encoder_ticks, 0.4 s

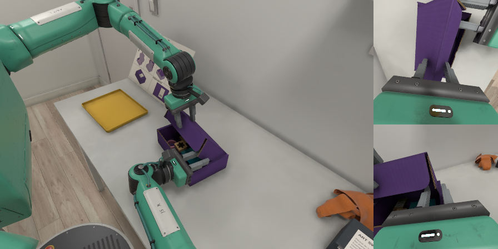R joints 54 33 -96 119 -33 -86 98, 570 -75 112, 99 6 -13, 5 -100 -3, 30. L joints 101 24 -106 102 89 -75 -7, 577 48 174, 13 1 -99, -99 -8 -13, 44. Torso joints 642. Base. Camera 294 -460 660, 37 66 -65, 88 -47 2
2658,2428,954,3407,1675,1069,3162,30,3192,2316,841,3208,3063,1191,1965,44,642,0,0,2048

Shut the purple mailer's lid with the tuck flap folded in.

2663,2473,919,3491,1656,1035,3116,30,3197,2319,816,3264,2968,1219,2031,44,640,0,0,2048
